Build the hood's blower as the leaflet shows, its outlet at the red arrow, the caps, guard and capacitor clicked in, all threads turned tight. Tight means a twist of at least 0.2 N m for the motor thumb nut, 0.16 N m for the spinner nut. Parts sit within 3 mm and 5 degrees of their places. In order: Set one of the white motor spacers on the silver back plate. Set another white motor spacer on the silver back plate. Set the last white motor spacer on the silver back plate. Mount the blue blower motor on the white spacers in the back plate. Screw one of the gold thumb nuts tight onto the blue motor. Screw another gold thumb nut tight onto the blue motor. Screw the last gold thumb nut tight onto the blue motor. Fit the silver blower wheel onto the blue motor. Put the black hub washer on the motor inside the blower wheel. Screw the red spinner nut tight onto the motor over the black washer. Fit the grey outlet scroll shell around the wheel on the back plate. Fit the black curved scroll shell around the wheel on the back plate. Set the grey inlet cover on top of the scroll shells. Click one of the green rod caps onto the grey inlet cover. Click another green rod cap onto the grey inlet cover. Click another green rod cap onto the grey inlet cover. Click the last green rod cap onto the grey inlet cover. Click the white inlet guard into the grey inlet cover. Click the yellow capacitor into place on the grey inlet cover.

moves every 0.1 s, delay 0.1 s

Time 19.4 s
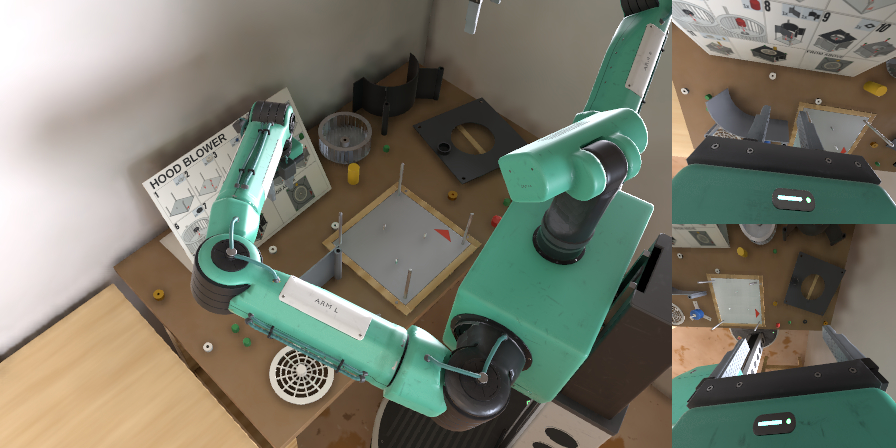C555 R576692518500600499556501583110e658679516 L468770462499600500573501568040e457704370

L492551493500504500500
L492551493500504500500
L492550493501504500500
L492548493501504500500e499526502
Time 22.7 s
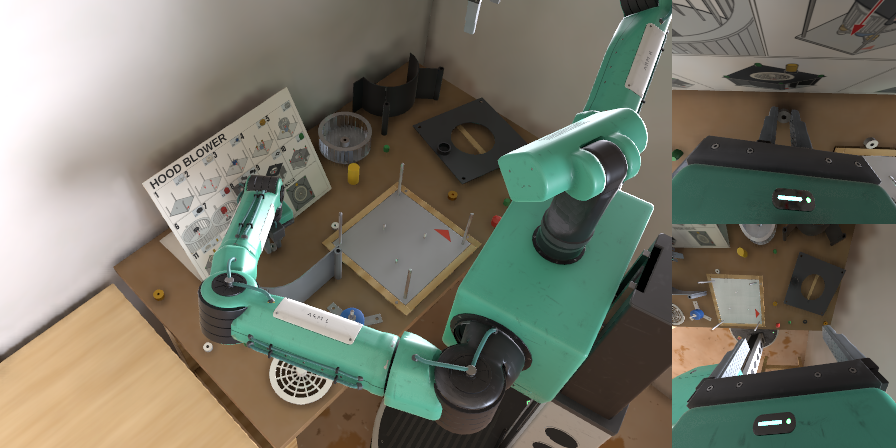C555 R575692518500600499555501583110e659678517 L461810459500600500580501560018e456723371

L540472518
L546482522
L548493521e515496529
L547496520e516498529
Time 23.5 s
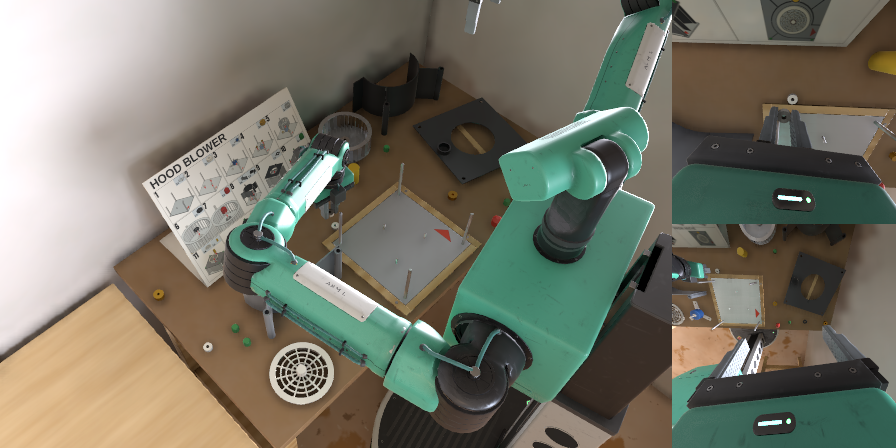C555 R576692518500600499555501583110e658679516 L502799474499600500580501560018e469718393

L555497500
L555496495
L552497490
L550498488e515497516
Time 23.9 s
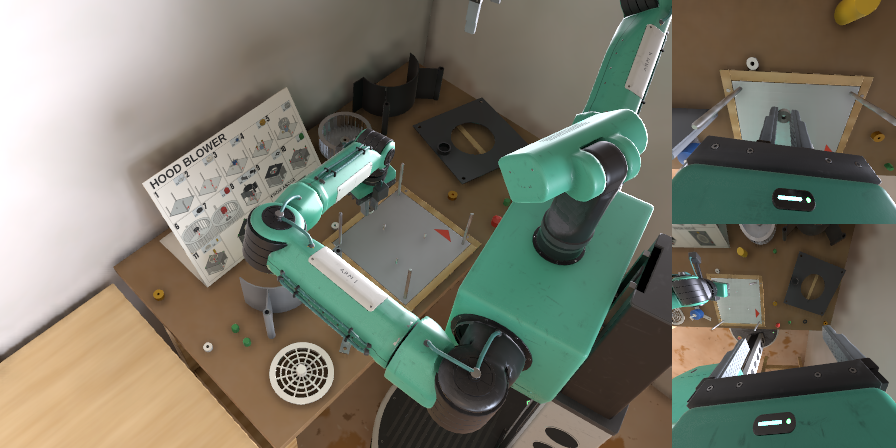C555 R576692518500600499556501583110e658679516 L526798474499600500580501560018e476718401

L548500487e517496517
L548504487
L543511487
L536516489
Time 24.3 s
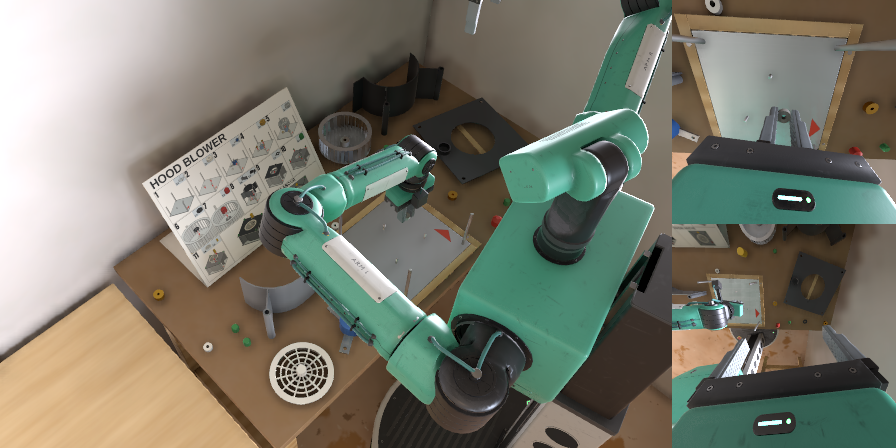C555 R576692518500600499556501583110e658678516 L547800468499600500580501560018e483718408

L522520493
L510520497
L503513498
L500504498
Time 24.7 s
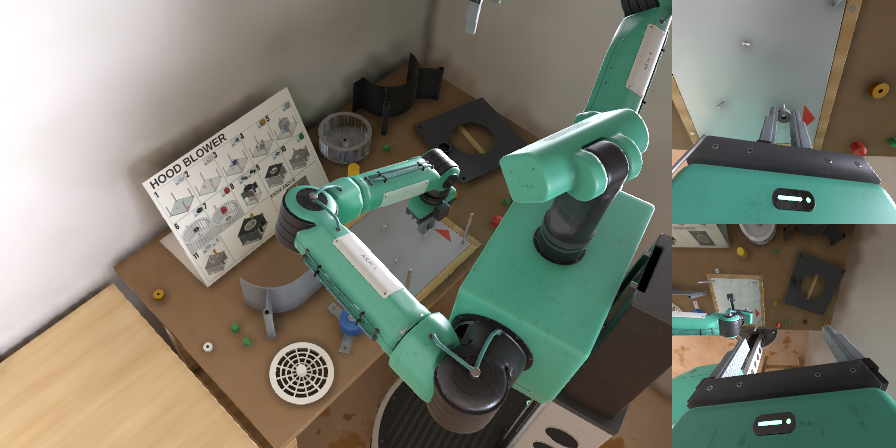C555 R576692518500600499556501583110e658678516 L555807466499600500580501560018e487723411

hold
hold
hold
hold
L500502498
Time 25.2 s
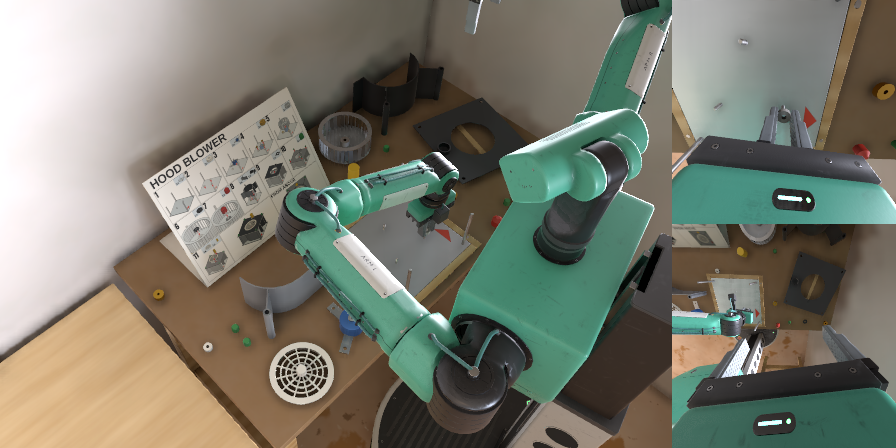C555 R576692518500600499556501583110e658678516 L555809466499600500580501560018e487723411

L500506497500499500500
L500507498
L500506499
hold
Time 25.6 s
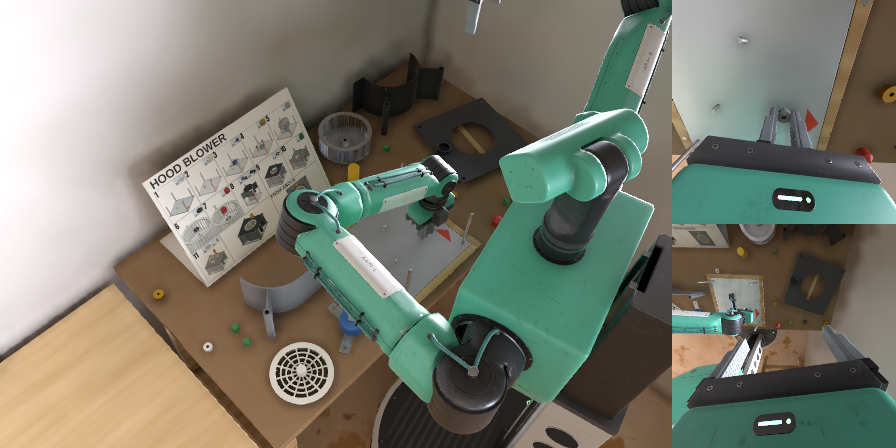C555 R576692518500600499556501583110e658678516 L555811466499600500580501560018e487725411

L500500499501500500500
hold
hold
L500503498e504500503
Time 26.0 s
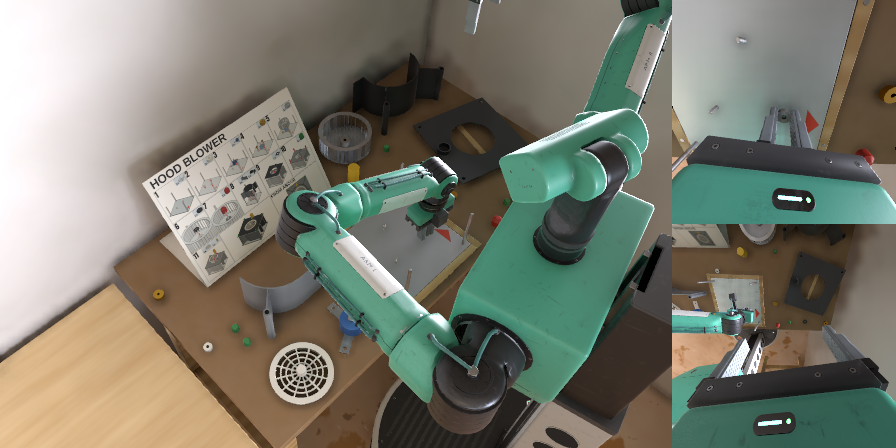C555 R576692518500600499556501583110e658678516 L555812466500600500580500560018e487725411

L501507498
L501509499
L500508499
L500504499
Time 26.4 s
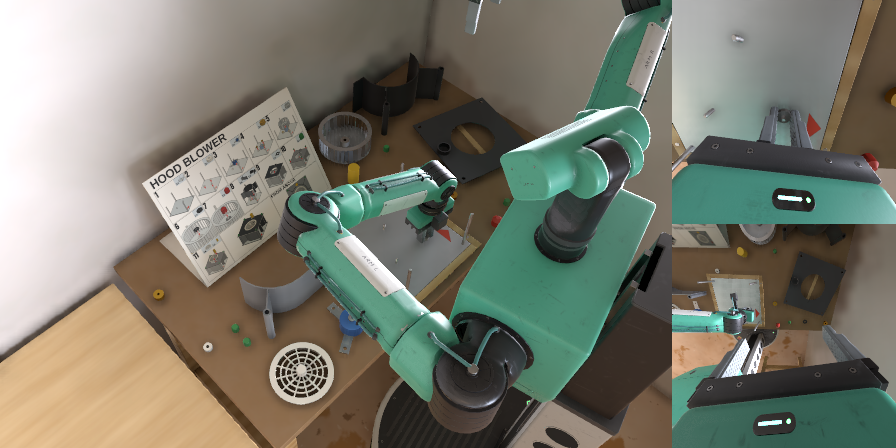C555 R576692518500600499556501583110e658678517 L555815466499600500580500560018e487726412

hold
hold
hold
L500500499500500500511
hold
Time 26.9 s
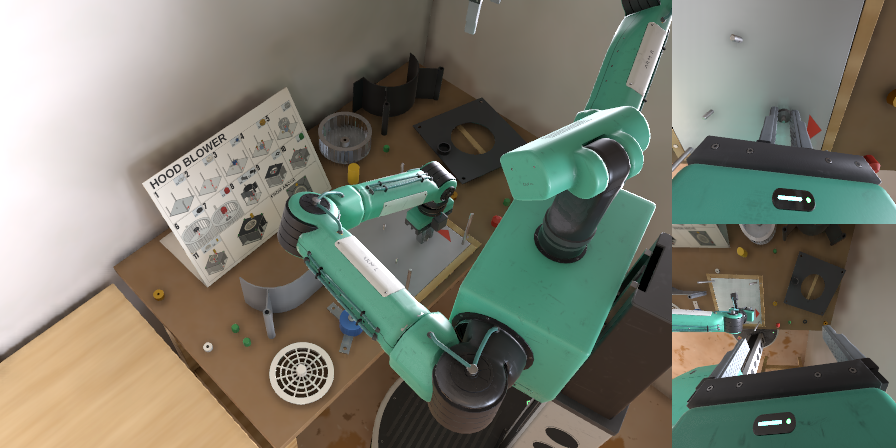C555 R576692518500600499556501583110e658678517 L555816466499600500580500560020e487727412

hold
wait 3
L501489498
L501476498
L499464498
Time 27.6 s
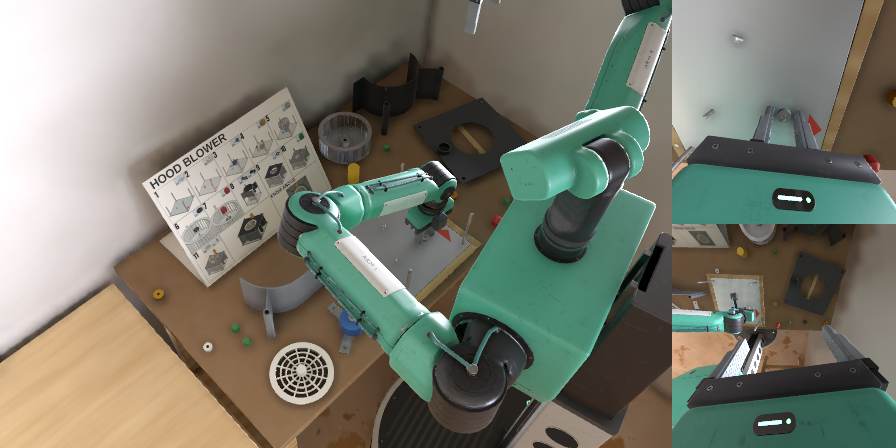C555 R576692518500600499556501583110e658678517 L555814466499600500580500560029e487726412

R499501497500500500486 L497456497e493475494
R489515492501501501500e491511508 L490453494e490471489
R478530486501501501482e484518515 L483453489
R472538483501501501500e481518516 L472461483
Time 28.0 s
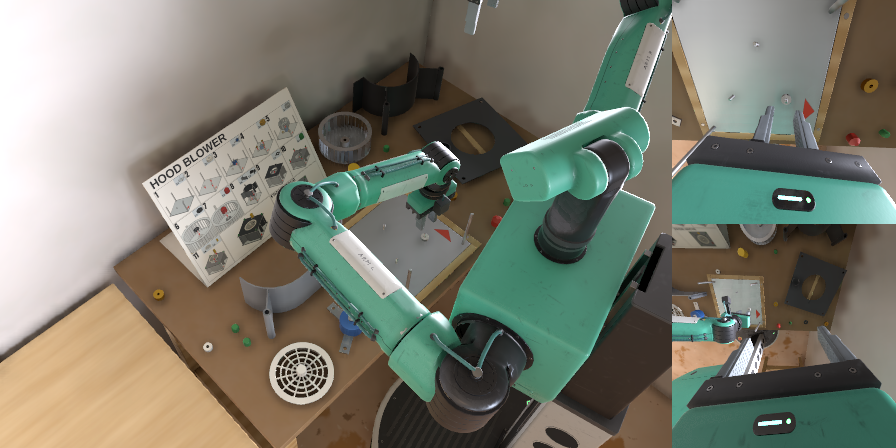C555 R574695517499600500556501583096e657680518 L553796465499600501580500560029e484715408

R470540481502502502486 L463473478
R470541480501502502500 L457484474
R471540480501502502486 L456492472
R471541481501502502500e480495504 L455498471e471496460
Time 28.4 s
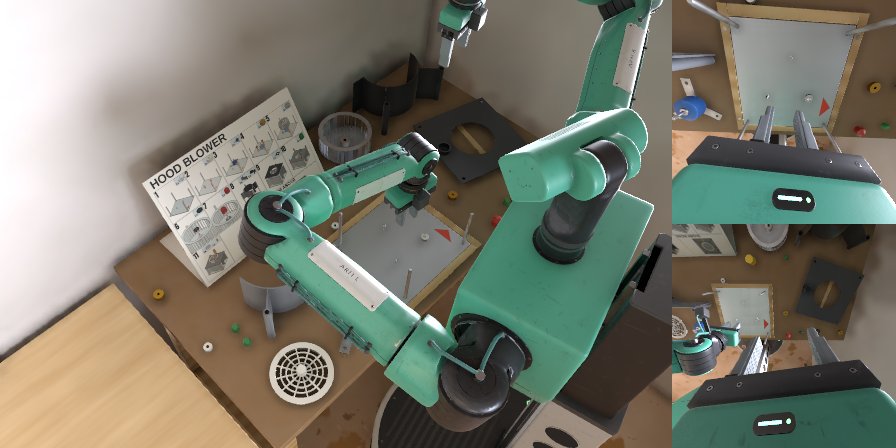C555 R559715509498600502559500581058e647684524 L535783455499600501580500560029e468707390

R471541482501502502486e477492504 L455500472e475497458
R471541482501502502500e473492504 L455499473e477499456
R470541482502502502500e469493503 L454499472e478500456
R470541481502502503500e465494503 L454499472e482500454
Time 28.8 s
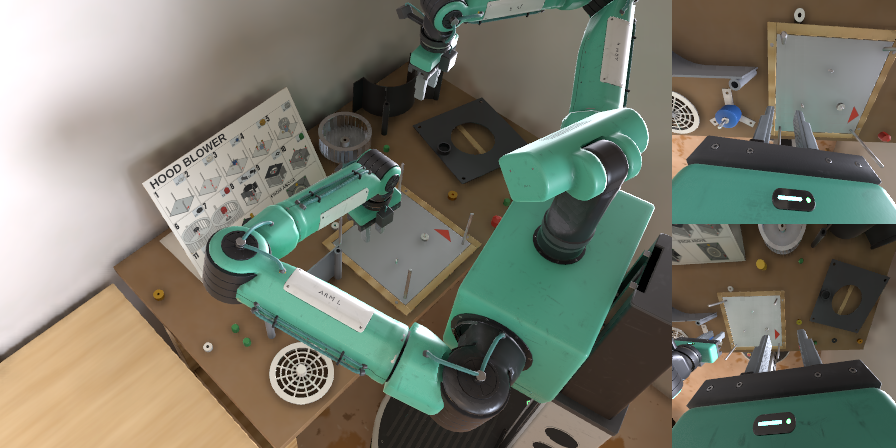C555 R548731503496600504561499579040e639681525 L517783445500600501580500560029e459706375

R470541481501502503500e461499504 L455499472e485501454
R471541482501502502500e458502504 L455499472e488501454
R471541482501502502500e455502502 L455499472500500500503e490502455
R470541482501502503500e452502499 L455499472e493502454
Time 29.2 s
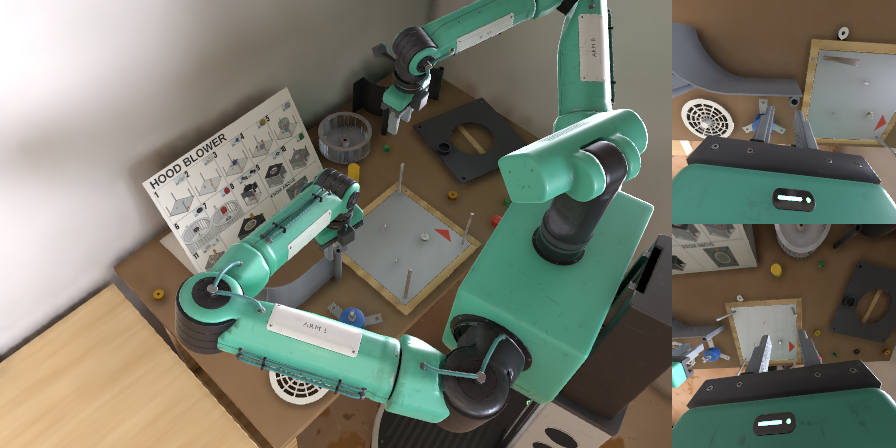C555 R534750495494600506563499577040e622680526 L497783433500600500580500560029e452706354

R469541482501502503500e450503497 L455499472
R470541482502502502500 L454499472
R470541482502502502500 L454499472
R470542482501502502500 L455499472
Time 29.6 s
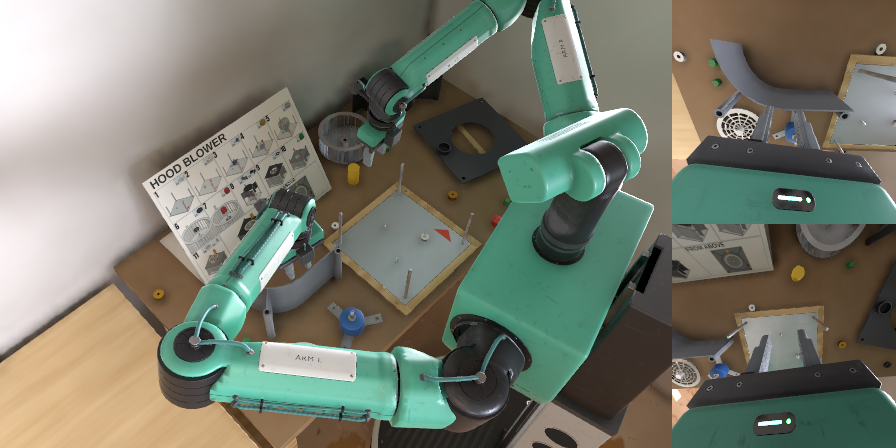C555 R521768488492599509566499575040e601681526 L476782421500600501580500560032e449707334

R471542482501502503500e451516490 L455499473500500501504
R472542484e452517487 L455499473
R472542485501502502500e455524488 L455499473
R476540487501502502500e465537495 L455501473
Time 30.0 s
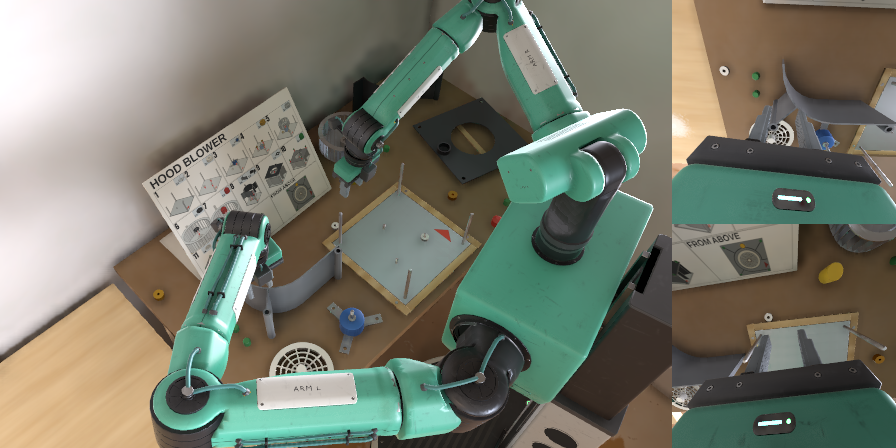C555 R508787481490599511568499574040e579688522 L456782410500600501580500560036e450709318

R483538490501501502500e473539497 L456505473
R491533496 L460514475
R497524499 L465524478499499501504
R501513500 L474536484e499515499
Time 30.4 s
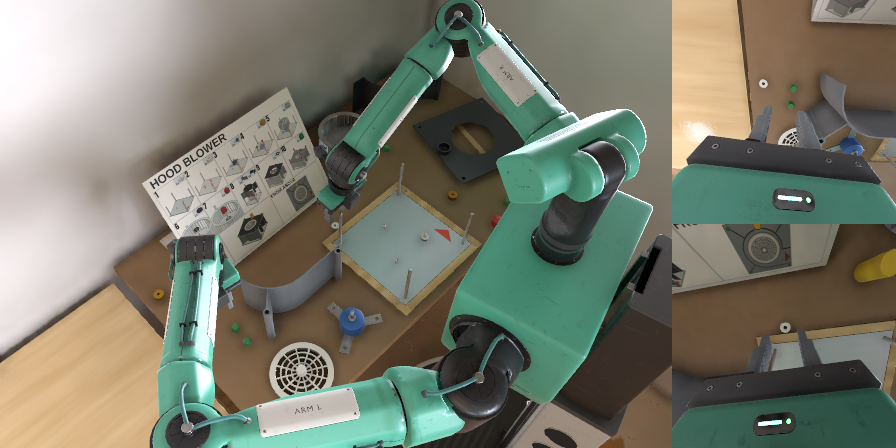C555 R500804476488599512569499572040e567701520 L436786398500600501580499560036e452712308

L484543490e498515504
R501499501 L492539495
L498529499
L501516500
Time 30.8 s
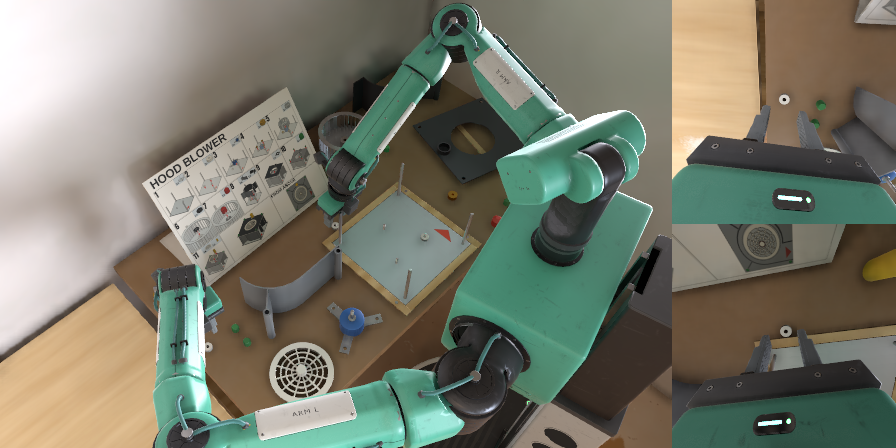C555 R499807476488599512569500572040e566704520 L427804393500600500579500561040e451720308

hold
hold
hold
hold
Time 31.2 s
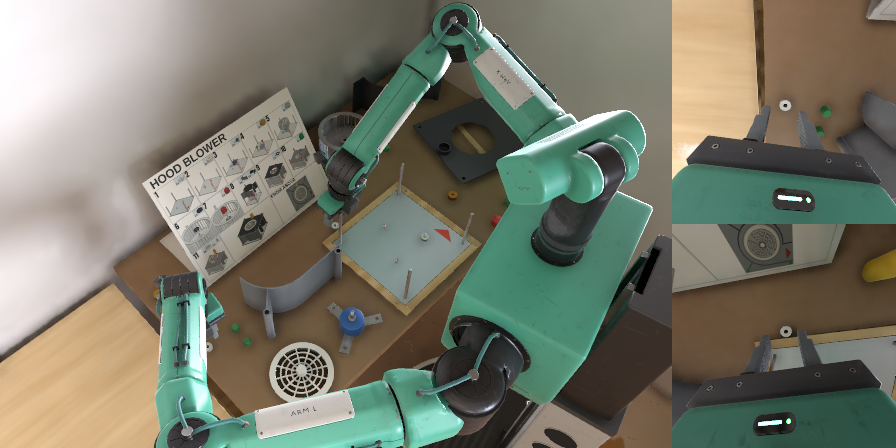C555 R499807476488599512569500572040e566704520 L427807393499600500579501561040e451721308

hold
R502499500 L502498501
L503498502
hold
R502499500
L501499500
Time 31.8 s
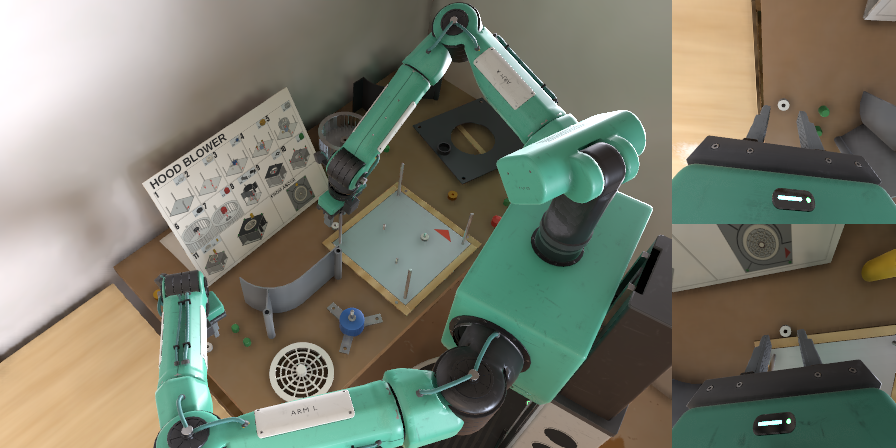C555 R500807476488599512569500572040e567704520 L428807394499600500579501561040e451721309

hold
R501502501
R500511502
R500519502
R500521501501500500500
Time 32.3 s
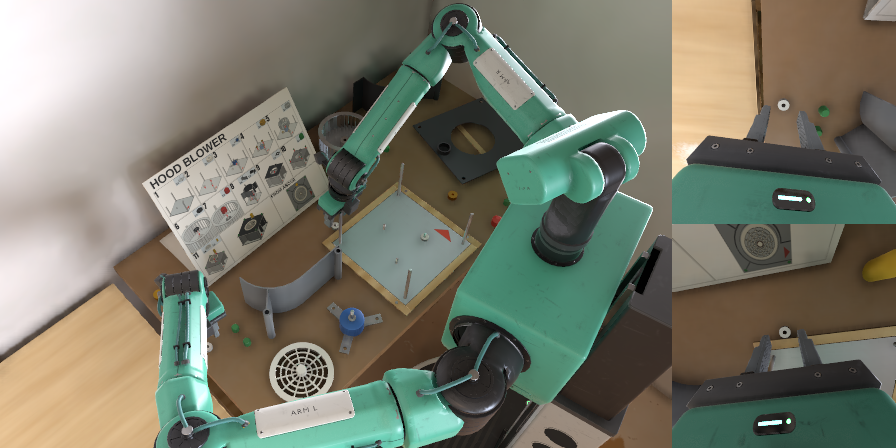C555 R500809477488599512569500572040e566705520 L428807394499600500579501561040e451721309

R500517501e494516499
R501509500e498512501
R502502500500500501460
hold
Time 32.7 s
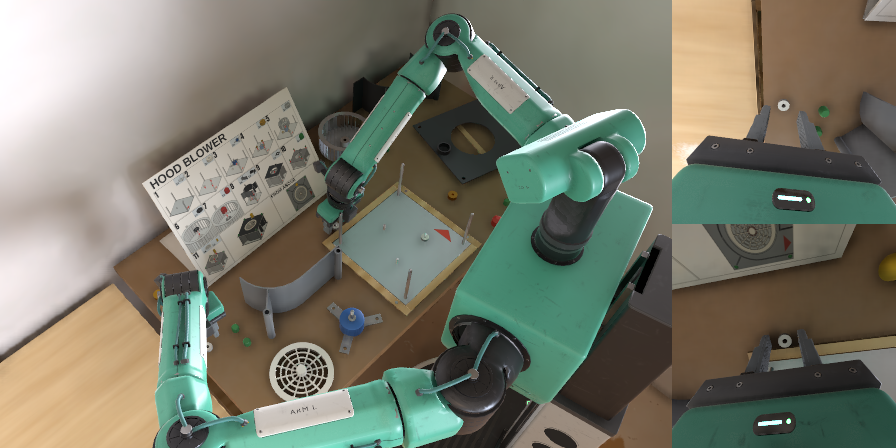C555 R499817477488599512569499572040e564711520 L427807394499600500579501561040e451720309

hold
hold
hold
hold
R501487500
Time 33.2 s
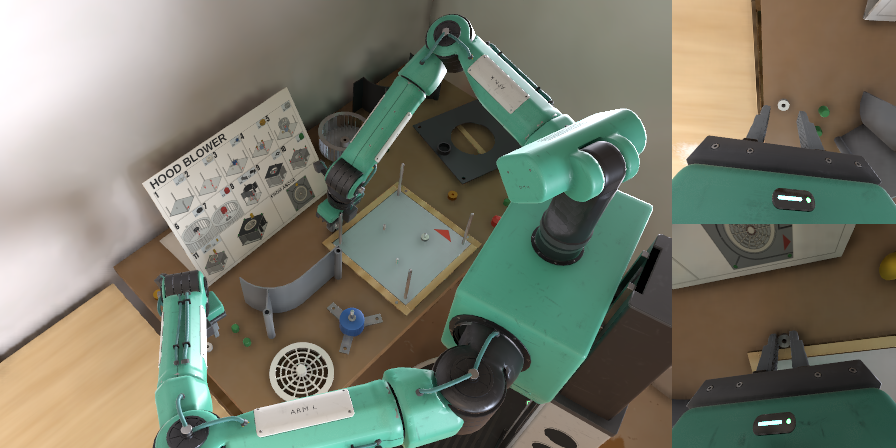C555 R499817477488599512569499572018e565711520 L428807394499600500579501561040e451720309

R502475500
R502468500
R502467500
R508471500
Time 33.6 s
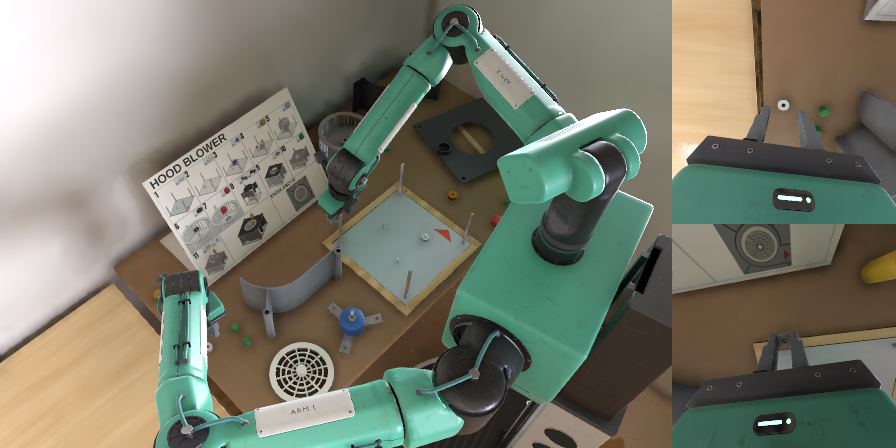C555 R500804477487598513569500572018e568704521 L428807394499600500579501561040e451720309

R517478499
R531489498e517490506
R541498497
R539503497
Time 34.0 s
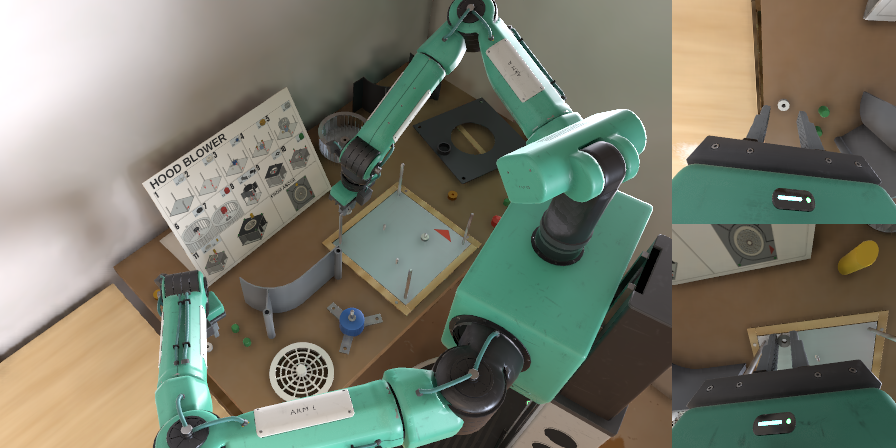C555 R512799476487598512569500572018e577699525 L428807394499600500579501561040e451720309

R534506498
R534510497e517515510
R536514497e520523512
R527517498e514523509
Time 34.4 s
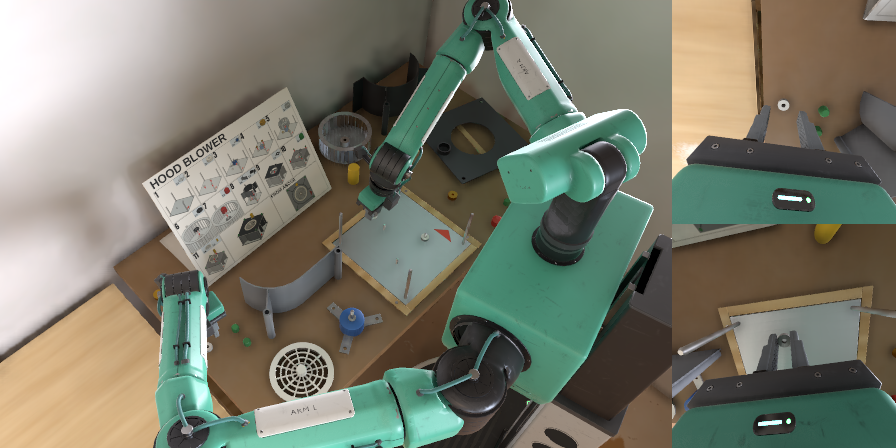C555 R526803474488598512569500572018e586705529 L428807394499600500579501561040e451720309

R515518499e504517504
R505511499
R501503499
hold
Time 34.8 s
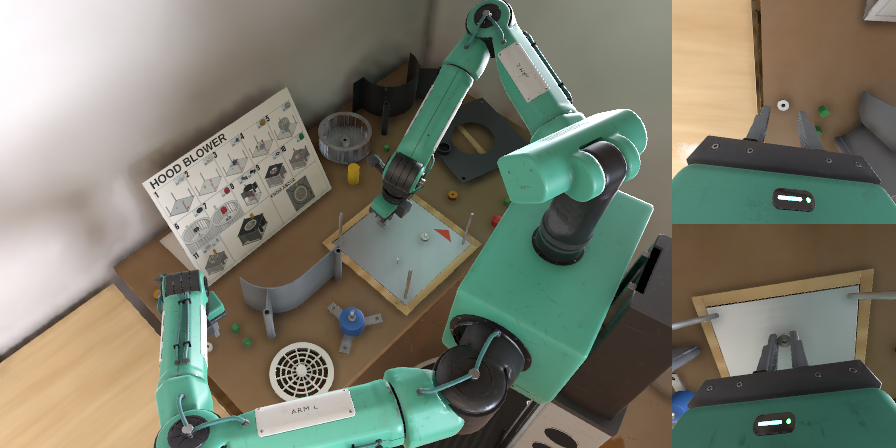C555 R530809474488598512569500572018e587709530 L428807394499600500579501561040e451720309

hold
R501502500
R501506500
R501507500
R500505500e500510501
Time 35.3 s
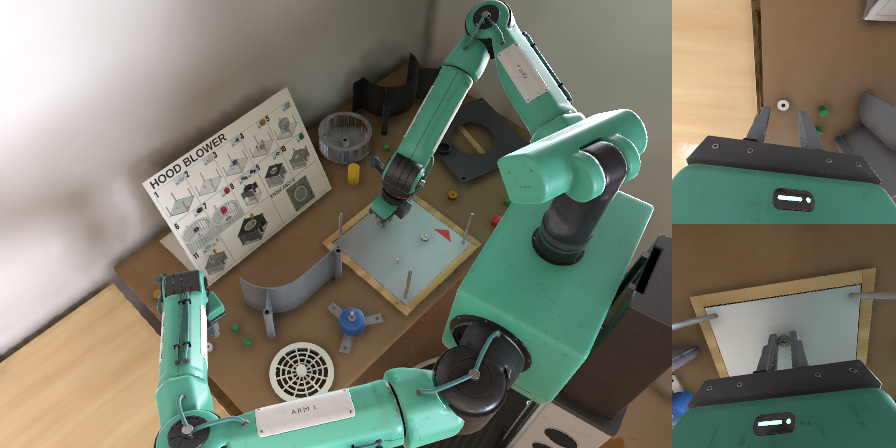C555 R530810474488598512569499572018e587710530 L428807394499600500579501561040e451720309

R501503500e500510500 L501499500
Re500504500
hold
hold
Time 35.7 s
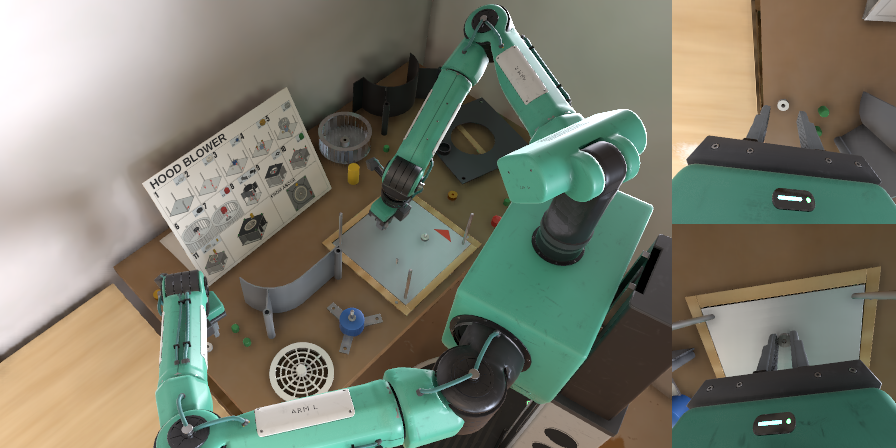C555 R530812474488598512569500572018e587713531 L428807394499600500579501561040e451720309

R501503499
R501507499
R501509500
R501508500
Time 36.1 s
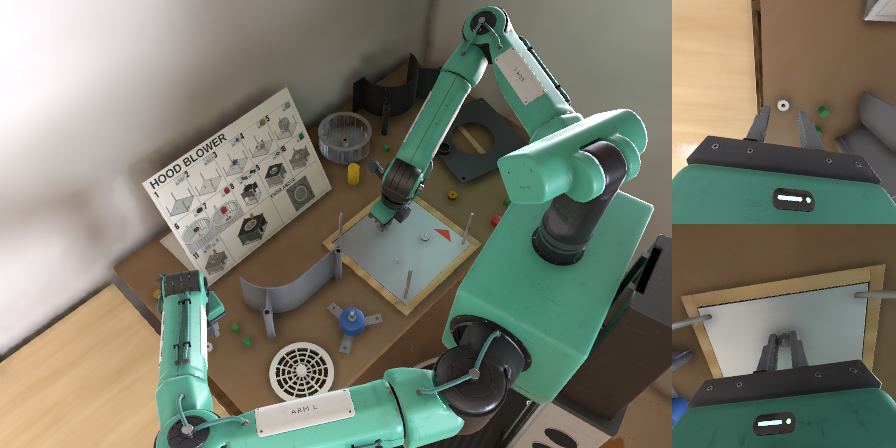C555 R530814474488598512569499572018e586714531 L428807394499600500579501561040e451720309

hold
R501501500
hold
hold
R501501500500500500511
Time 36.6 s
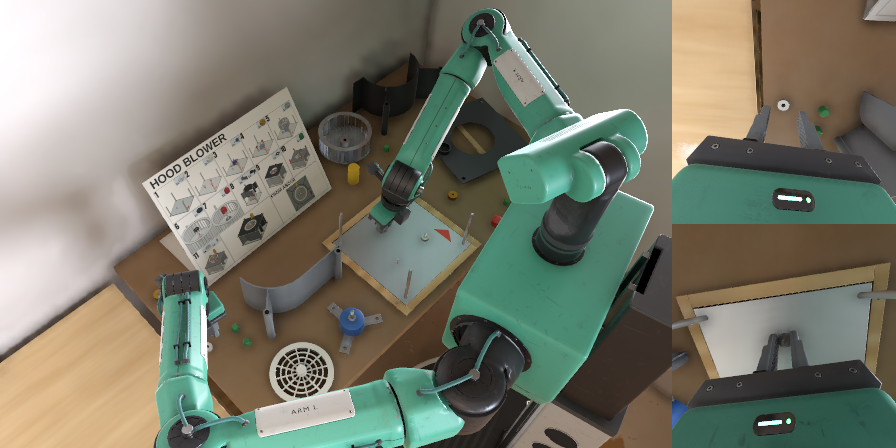C555 R530815474488598512569499572018e586715531 L428807394499600500579501561040e451720309

hold
hold
hold
hold
hold
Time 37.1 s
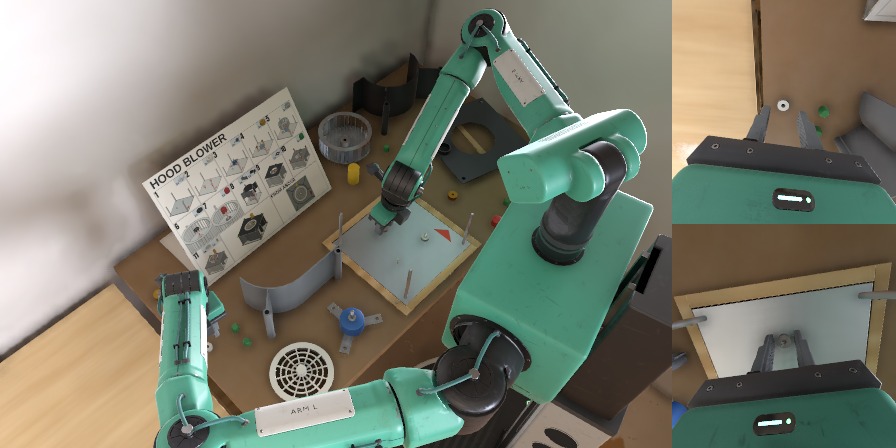C555 R530816474488598512569499572029e586715531 L428807394499600500579501561040e451720309

R500487500 L501508499
R502476501 L501518499
R513475505500501500500 L501521499
R525480511499503499500 L501517500501500500460
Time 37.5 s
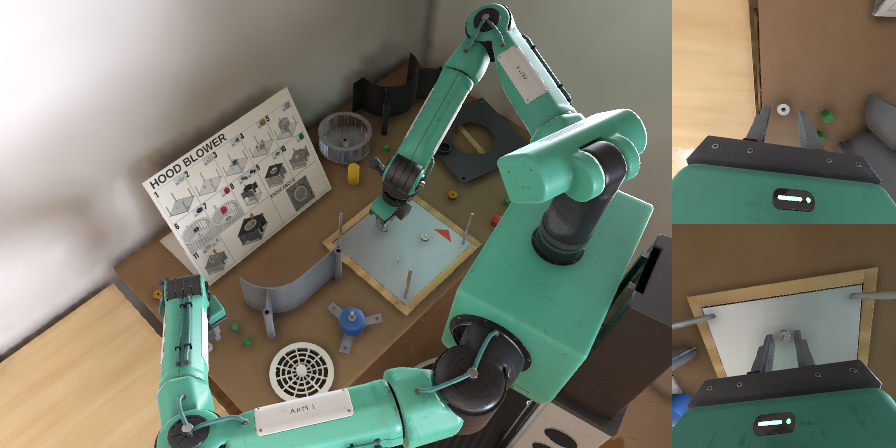C555 R531809475488598512569500572029e588712531 L428812394500600500579501561040e451722310

R537486518498505499500e554506512 L502509500
R546492523498506499500e570516512
R550497525498506499500e578520507
R550499525499506499500e579517500
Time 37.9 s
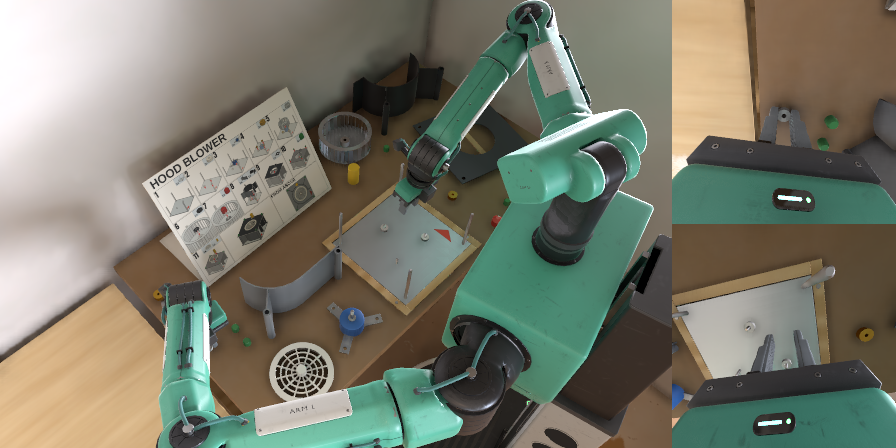C555 R548804483490599510574501567029e611713536 L428816394500600501579500561018e451725310

R549499525499506499500e581516492
R549499525498506499500e582517483
R550499525498506499500
R550499525499507499500
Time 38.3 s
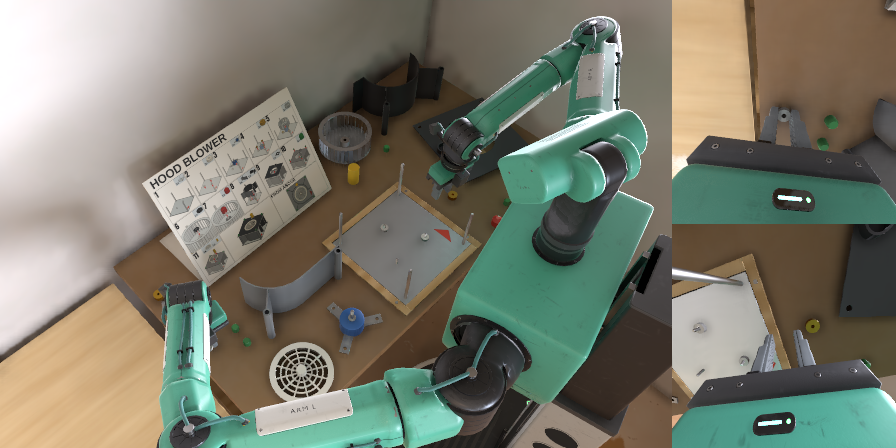C555 R573804495492599508581502559029e658723528 L428816394500600501579500561018e451725310

R550499524499507498500
R549499524498506498503
R549499525498506498500
R550499525499506499503e551509449
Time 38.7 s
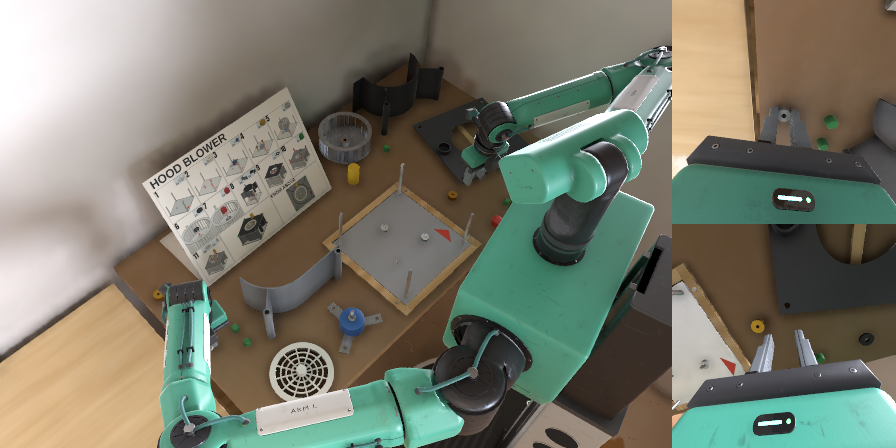C555 R595804505494600505586502551032e688727508 L428816394500600501579500561018e451725310

R550499524499507499500e544508449
R549498524499507498503e536506453
R549499525499506498500e529502457
R549499525499506498503e522500462
